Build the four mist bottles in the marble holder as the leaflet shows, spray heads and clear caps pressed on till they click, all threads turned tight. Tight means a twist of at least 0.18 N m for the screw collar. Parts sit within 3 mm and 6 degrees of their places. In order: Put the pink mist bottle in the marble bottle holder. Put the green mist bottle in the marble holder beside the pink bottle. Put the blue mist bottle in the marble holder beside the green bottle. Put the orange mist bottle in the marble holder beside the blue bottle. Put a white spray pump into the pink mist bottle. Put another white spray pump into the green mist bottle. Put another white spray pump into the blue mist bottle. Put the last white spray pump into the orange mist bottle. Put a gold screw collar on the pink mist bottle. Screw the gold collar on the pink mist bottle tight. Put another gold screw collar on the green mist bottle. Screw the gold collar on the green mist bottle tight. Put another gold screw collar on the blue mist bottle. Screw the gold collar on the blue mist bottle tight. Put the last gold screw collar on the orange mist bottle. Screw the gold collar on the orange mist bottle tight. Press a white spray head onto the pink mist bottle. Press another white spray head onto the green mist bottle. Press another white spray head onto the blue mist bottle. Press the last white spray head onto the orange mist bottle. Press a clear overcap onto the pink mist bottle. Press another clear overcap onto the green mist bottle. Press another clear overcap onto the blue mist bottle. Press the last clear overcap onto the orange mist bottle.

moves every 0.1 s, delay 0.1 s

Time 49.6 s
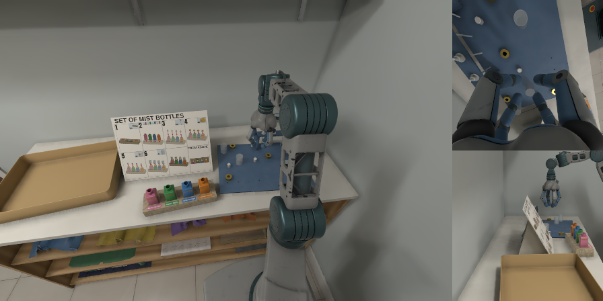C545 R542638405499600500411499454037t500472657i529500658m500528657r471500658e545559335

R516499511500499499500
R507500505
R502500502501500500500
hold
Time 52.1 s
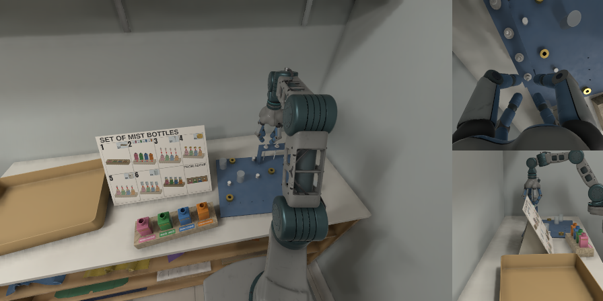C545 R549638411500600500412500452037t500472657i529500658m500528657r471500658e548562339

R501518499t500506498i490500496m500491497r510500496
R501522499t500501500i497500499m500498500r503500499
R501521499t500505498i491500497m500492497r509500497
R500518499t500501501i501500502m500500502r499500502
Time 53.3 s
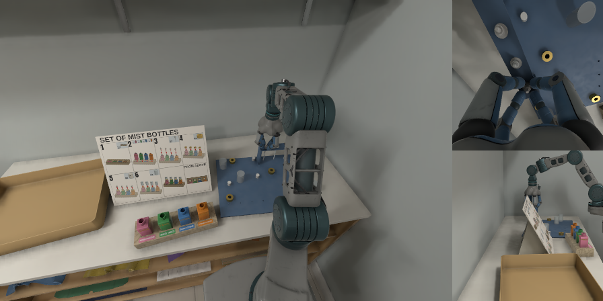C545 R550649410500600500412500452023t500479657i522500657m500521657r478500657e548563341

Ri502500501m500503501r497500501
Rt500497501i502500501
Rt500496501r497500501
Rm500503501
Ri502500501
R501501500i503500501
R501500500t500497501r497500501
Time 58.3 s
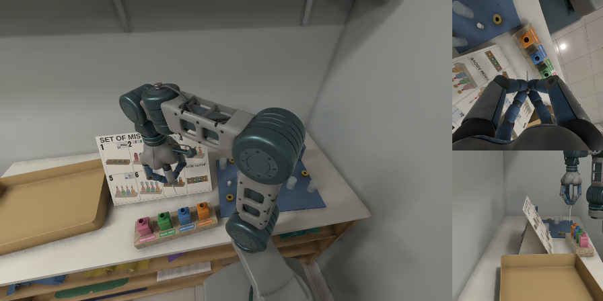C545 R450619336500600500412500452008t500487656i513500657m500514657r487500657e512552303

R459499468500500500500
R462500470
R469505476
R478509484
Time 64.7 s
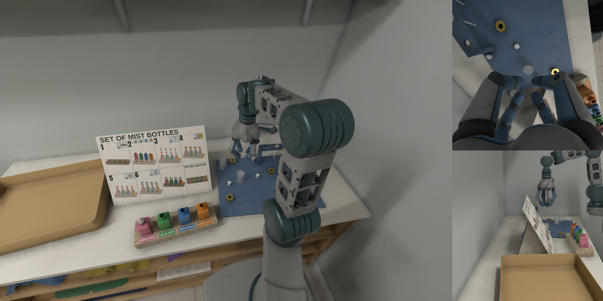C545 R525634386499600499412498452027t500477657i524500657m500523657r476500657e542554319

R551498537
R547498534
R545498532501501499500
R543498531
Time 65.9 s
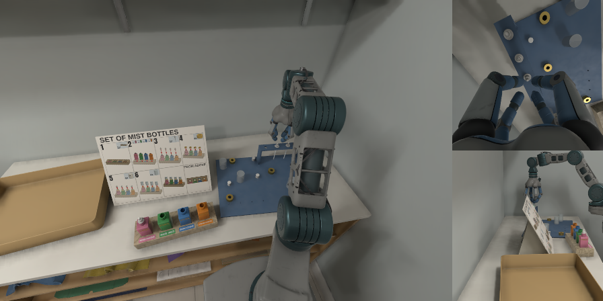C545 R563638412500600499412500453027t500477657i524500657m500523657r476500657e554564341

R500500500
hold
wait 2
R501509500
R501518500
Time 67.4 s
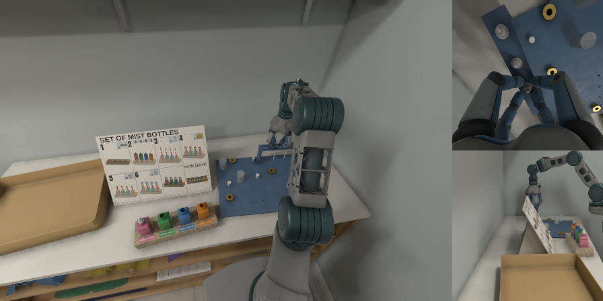C545 R563649412500600500412500453027t500477657i524500657m500523657r476500657e555565343

hold
Rt500504500i496500500r499500500
R500502499t500504500i496500500m500496500
Rt500504500i496500500
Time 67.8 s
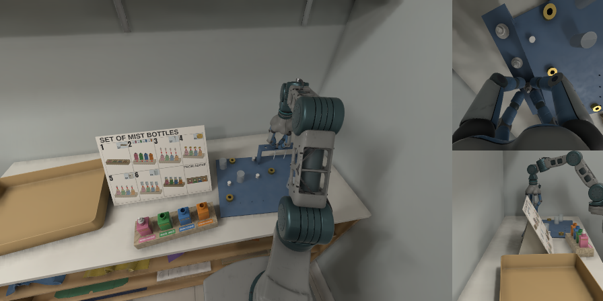C545 R564649412500600500412500453018t500482657i519500657m500519657r477500657e555565343

Rt500504500i496500500m500496500
Rt500504500i496500500m500496500
Rt500504500i496500500m500496500
Rt500500501i496500500m500499500
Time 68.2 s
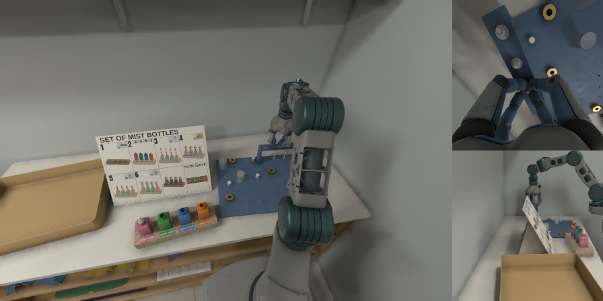C545 R564649412500600500412500453011t500486657i515500657m500516657r476500657e555565343

Rt500499500i496500500m500501500
Rt500503498i496500497m500495497r505500498
Rt500507497i491500495m500489495r510500496
R499500500t500510495i488500493m500484492r515500494
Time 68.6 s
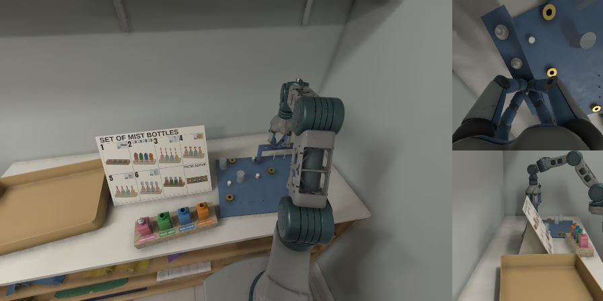C545 R564649412500600500412500453008t500487657i512500656m500514657r480500656e555565343

R499489500r511500495
R499475500t500507496i492500495m500488494r505500498
R500461500t500506497i494500497m500491495r502500499
R500455500
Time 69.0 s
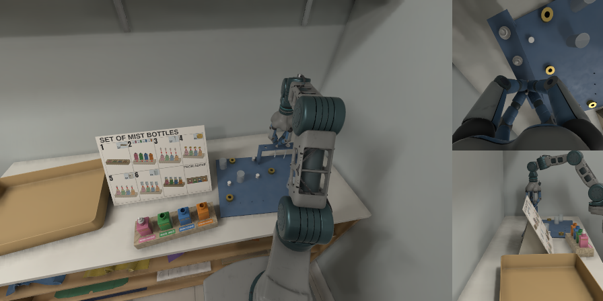C545 R563640412500600500412500453007t500488656i511500656m500514657r483500655e555564341

R500460500t500507497i493500496m500489494r504500498
R500468500t500508496i491500495m500487493r506500497
R497474498i490500494m500486492r507500496
R491478493
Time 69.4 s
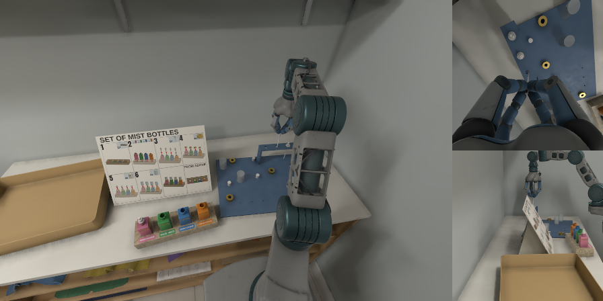C545 R563626411500600500412500453007t500488657i511500656m500514656r483500654e554563340

R474486481t500507496i493500496m500488494r505500497
R458494469t500506497i495500498m500491496r502500499
R449497461
R446498459i493500496m500489494r504500498
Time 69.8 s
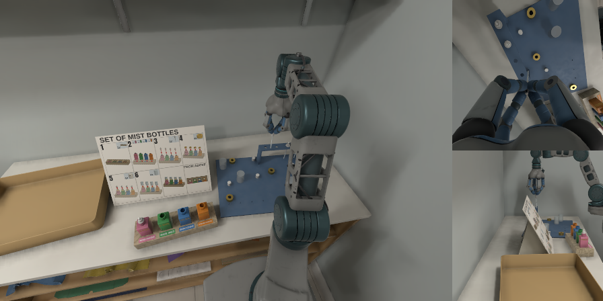C545 R548621400500600500412500453007t500488656i511500656m500514657r483500654e547556328

R446498459t500508496i491500495m500487493r506500497
R445498459i490500494m500485492r508500496
R445498459i491500495
R445498459r507500497
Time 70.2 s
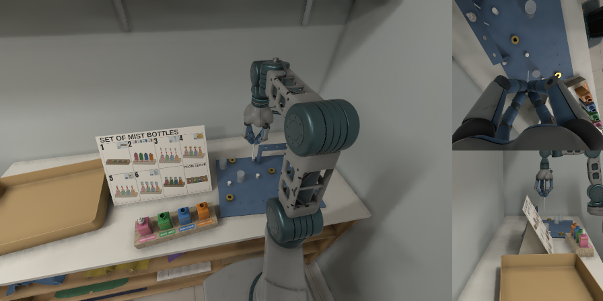C545 R527621385500600501412501453007t500488656i511500656m500514656r483500654e542553316

R445498459t500509496
R445499459
R445499459
R445498459
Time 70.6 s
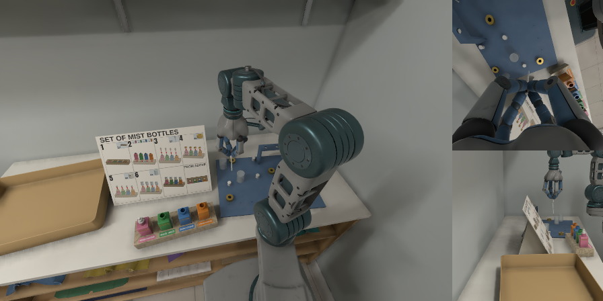C545 R501620366500600501412500453007t500488657i511500656m500514656r483500654e536552303

R445498459
R445498459
R445498460
R446499460
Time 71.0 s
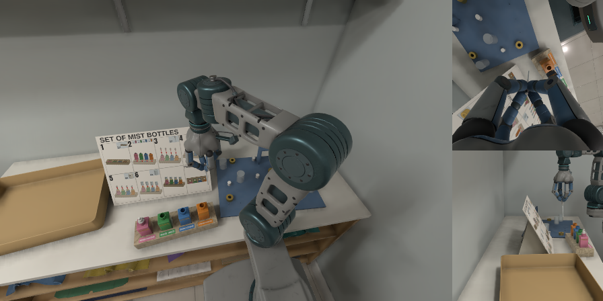C545 R477619349500600500412500453007t500488657i511500656m500514656r483500654e530552300

R450499463500500500500
R453498465
R455499467
R458500469
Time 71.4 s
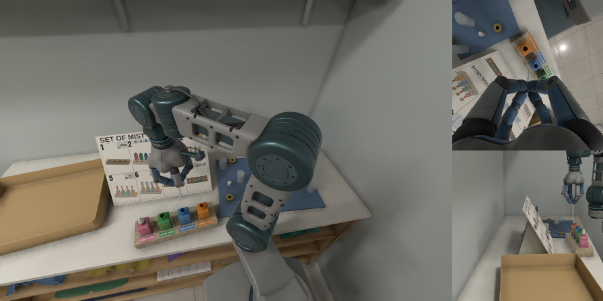C545 R459619335501600500412501453007t500488657i511500656m500514656r483500654e523552300

R466504474
R475507481
R486510490
R494510496t500507496i494500497m499488494r505500497
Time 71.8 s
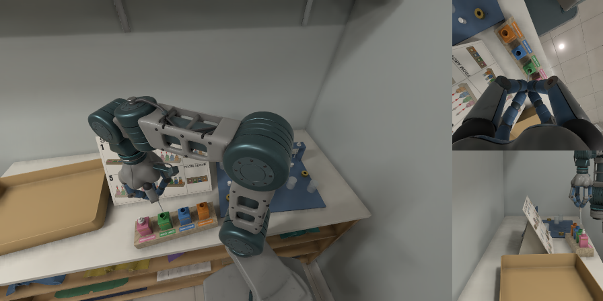C545 R445621325501600500412501453007t500488657i511500656m500514656r483500654e513552300

R499508499t500506496i497500498m499490495r503500498
R500505500t500506497m499490495
Ri496500498m499490495
Rm499490495
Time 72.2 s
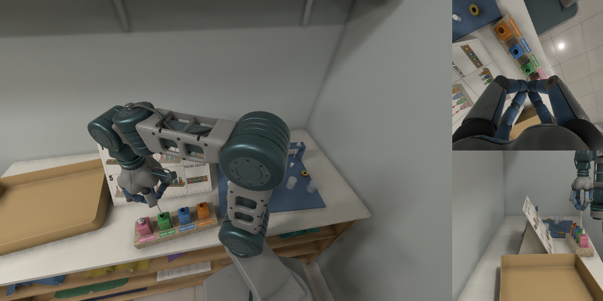C545 R445624325500600500412500453007t500487657i512500656m500514657r483500654e512552300

hold
hold
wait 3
R501503498502500501500
R502507497504500502500
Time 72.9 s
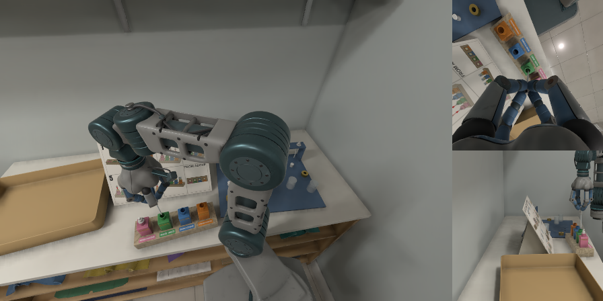C545 R445624325500600501412500453007t500487657i512500656m500514657r483500654e513552300

R502511498
R501516499
R500527500
R500535500
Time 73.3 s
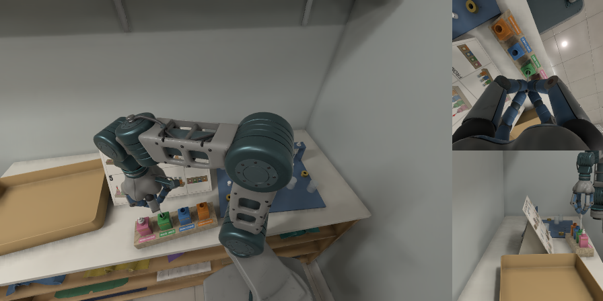C545 R445630324499600504412500453007t500487657i512500656m500514657r483500654e513552299

R501536500
R501532500t500508496i494500497m499488494r506500497
R500524500t500509495i492500496m499486492r507500496
R500516500r508500496
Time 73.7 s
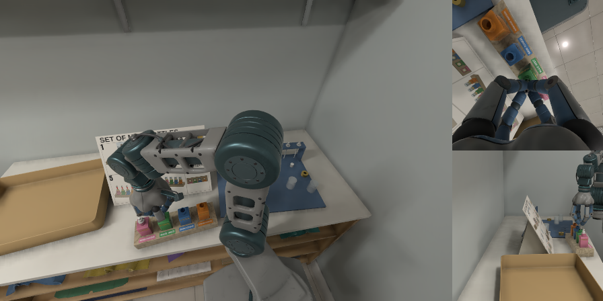C545 R445645324499600503412501453007t500488657i511500656m500514657r483500654e510552301

R501511500
R501509500
hold
R500502500
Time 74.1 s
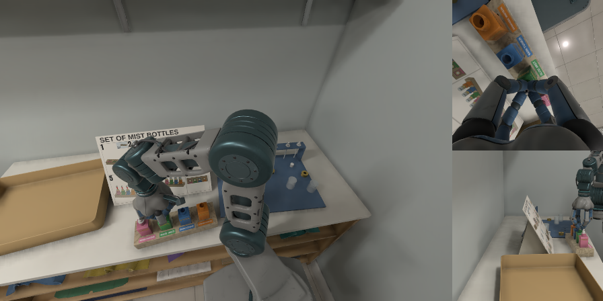C545 R445650324499600504412501453007t500488656i511500656m500514656r484500654e507552302

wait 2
Rt500507497i494500498m500489495r505500498
Rt500502499i498500499m500496498r502500499
Rt500499500i501500500m500501500r499500500
Rt500497500i503500500m500503500r497500500
Rt500495500i505500500m500505500r495500500
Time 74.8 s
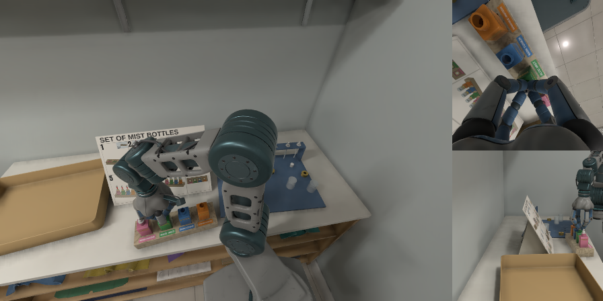C545 R445650324498600504412500453010t500486657i512500656m500515657r482500654e507552302

Rt500490500i510500500m500508500r489500502
Rt500492501i509500501r492500503
Rr497500503
R500498500r503500502
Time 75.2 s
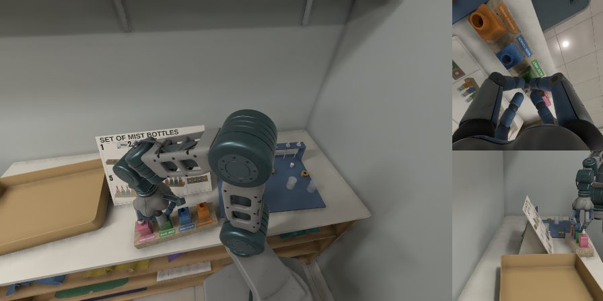C545 R445650324499600504412500453026t500477657i521500657m500522657r473500656e507552302

R500488500
R502477502r502500500
R514473509m500500501
R527476519
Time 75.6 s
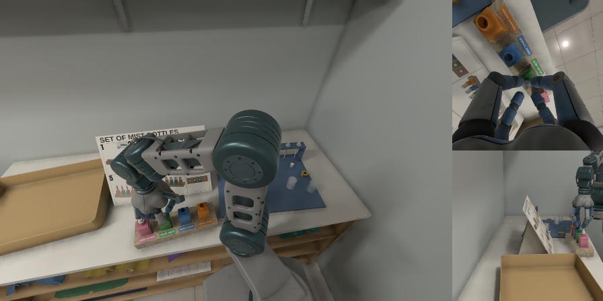C545 R446643325498600504412500453028t500477658i523500657m500523657r477500657e513552301

R538485526i501500500
R543494530
R546498532
R549498534499500499500
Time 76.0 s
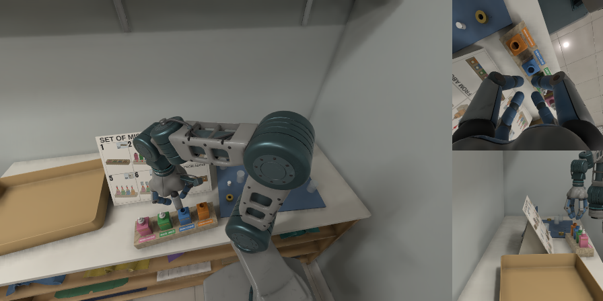C545 R462638336498600504412500453028t500477658i523500657m500524658r477500657e526552300

R552497536
R553497537
R554497537
R554497537
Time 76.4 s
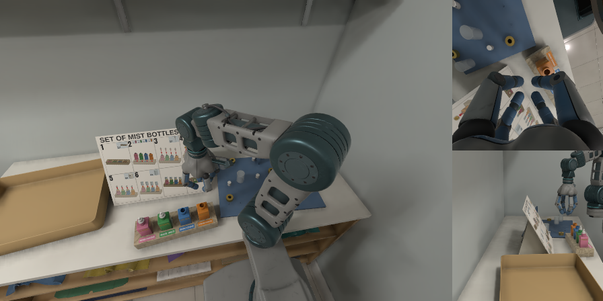C545 R482637349498600503412500453028t500477658i523500657m500524658r477500657e534553300

R554498537
R554497537499500499500
R554497537
R554498538
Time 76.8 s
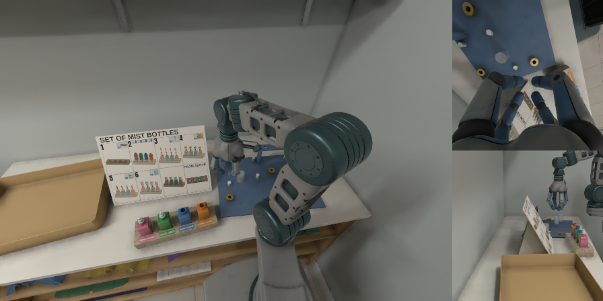C545 R505636365499600502412500452028t500477658i524500657m500524658r477500657e540552302

R553498538
R553497537
R553497537
R554498538500501499500
